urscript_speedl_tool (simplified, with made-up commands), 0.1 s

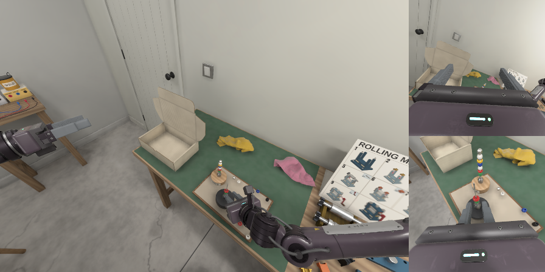R 106 602 290, -27 61 74, 94 0 34, 24. L -339 268 343, 70 7 71, 68 -37 -63, 110. Base. Camera 1538, 0 68 73, 100 0 0

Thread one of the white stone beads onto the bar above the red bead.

right: speedl(in_tool([-0.197, 0.029, -0.094, 0.01, -0.06, 0.01]), a=5)
right: rq_move(200)
left: speedl(in_tool([0.000, 0.000, 0.000, 0.00, 0.00, 0.00]), a=5)
left: rq_move(0)
set_base([0.000, 0.000, 0.00])
